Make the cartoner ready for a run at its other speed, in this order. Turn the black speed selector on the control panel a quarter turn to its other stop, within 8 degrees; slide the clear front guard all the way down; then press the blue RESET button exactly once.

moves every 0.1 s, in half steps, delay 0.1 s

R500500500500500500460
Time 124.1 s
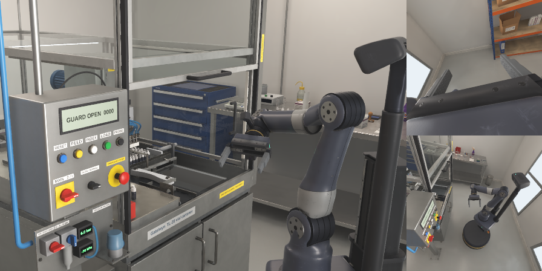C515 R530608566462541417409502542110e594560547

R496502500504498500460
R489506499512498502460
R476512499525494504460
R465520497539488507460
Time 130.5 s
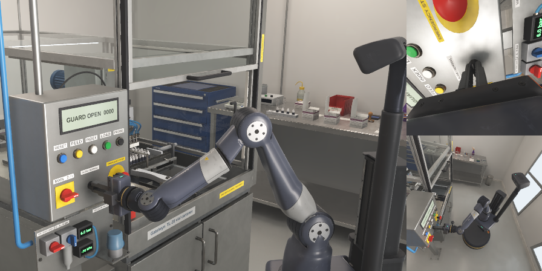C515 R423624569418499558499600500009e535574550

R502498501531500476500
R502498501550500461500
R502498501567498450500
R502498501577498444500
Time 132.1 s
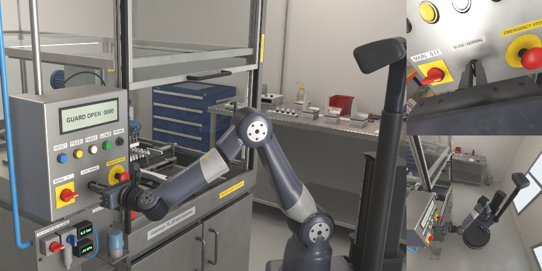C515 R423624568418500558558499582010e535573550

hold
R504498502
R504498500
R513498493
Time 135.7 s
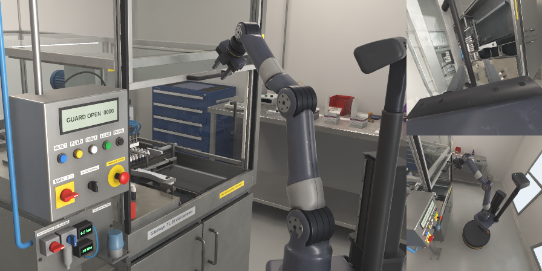C515 R518553686462566565558572461042e572562585

R507490542509506509500
R502494517
hold
hold
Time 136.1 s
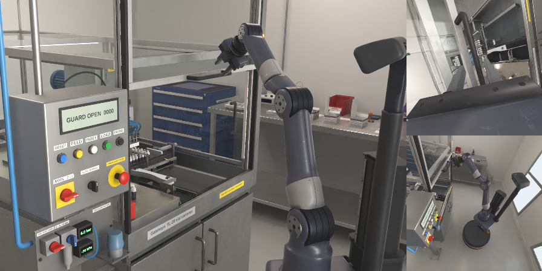C515 R519551694461561569553577463042e571564592

hold
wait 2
R497500496
R498500495
hold
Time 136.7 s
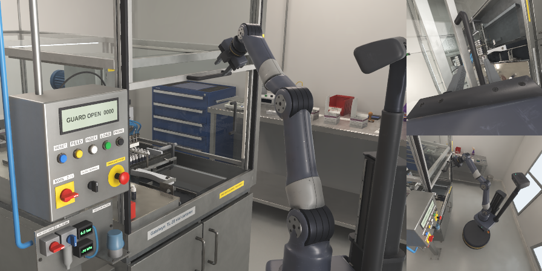C515 R519551694461560569553577463042e571564591

hold
hold
R497508505500500500487
R492516514
R487526525
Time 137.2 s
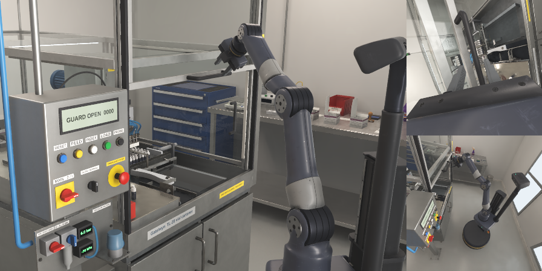C515 R519551694461560569553577463038e571564591

R485532533
R485532533
R486526526
R489518517
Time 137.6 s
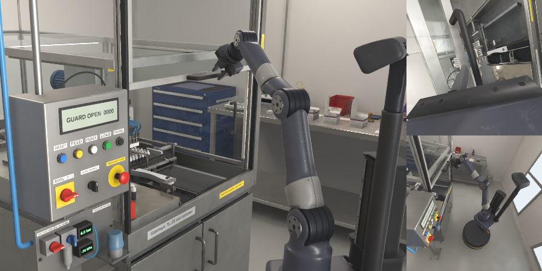C515 R516558700461561569553576463029e569566595

R493508510
R498502504
hold
R501500498500500500471
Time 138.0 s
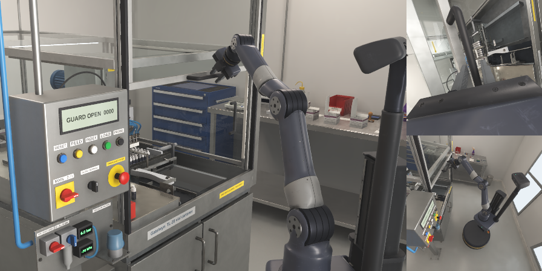C515 R514560703461560569553576463029e568567597

hold
hold
hold
hold
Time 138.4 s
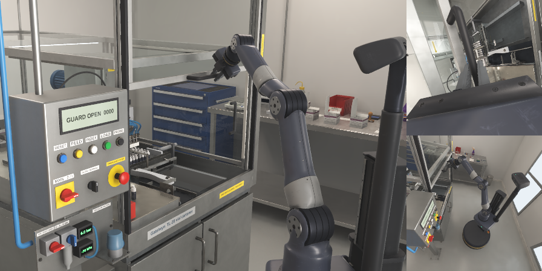C515 R514560703461560570552577463016e568567597

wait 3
R502512496
R502530496499500497500
R502560496496500495500
R503586495495498493500
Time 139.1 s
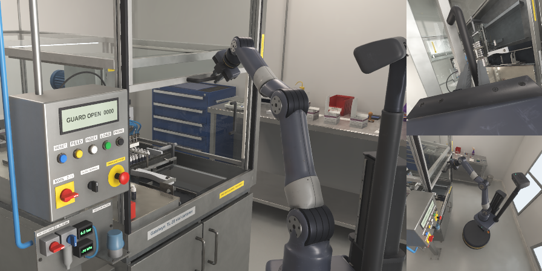C515 R514563703461560570552577463016e569566596

R503608495492498489500
R503620495490500488500
R504626493490500488500
R504626493492500489500
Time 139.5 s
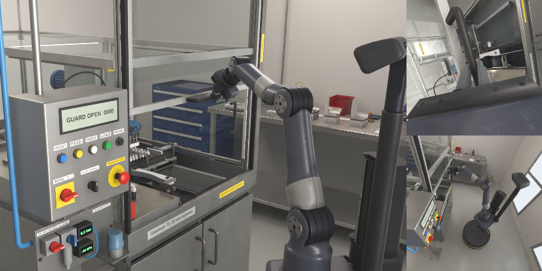C515 R514585704464564568556573460016e571564591

R506626494492498489500
R506626492490498488500
R506628492490500488500
R506626492491500486500
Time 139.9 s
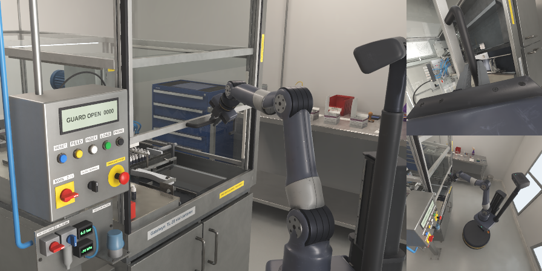C515 R514609704467569565559568458016e571564591

R507626490491498486500
R507626490490498488500
R507628490490500488500
R508628489490500488500
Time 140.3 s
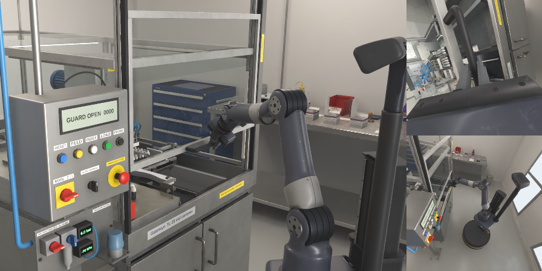C515 R514634704471573562563563455016e568566595

R508628489490498488500
R508628489490498488500
R509628487490498488500
R509626487490500488500
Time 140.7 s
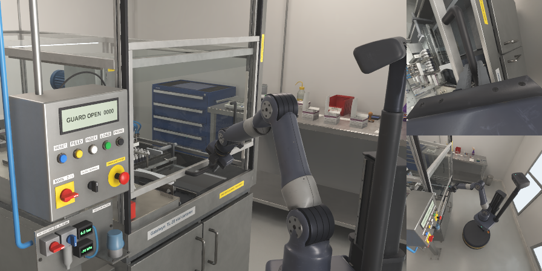C515 R514659704476577559567558453016e563571604

R509618487490500488500
R509604487492498489500
R509582487493498492500
R510566485
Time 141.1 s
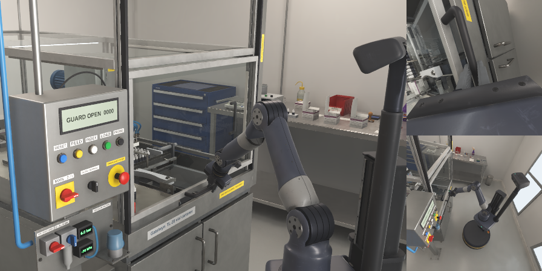C515 R514681704480580557569553451016e557579614

R510550485
R510540485
R510528485
R510526485
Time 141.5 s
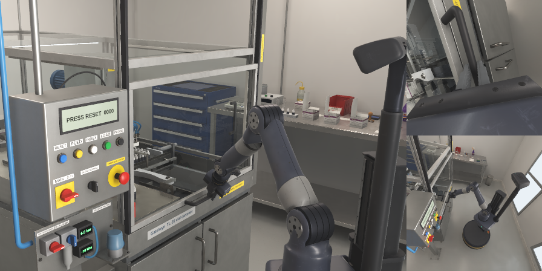C515 R514688704480580557569553451016e555583618

hold
hold
R510534485
R510540485
hold
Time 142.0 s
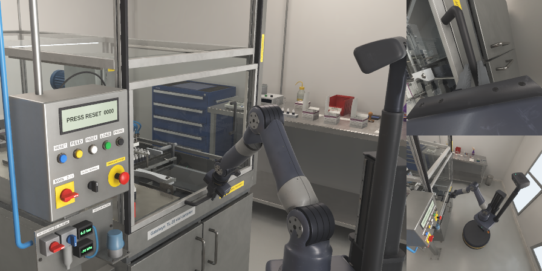C515 R514688704479579557569553451016e555583618

hold
R509536487491500491513
R508530486
R502504492
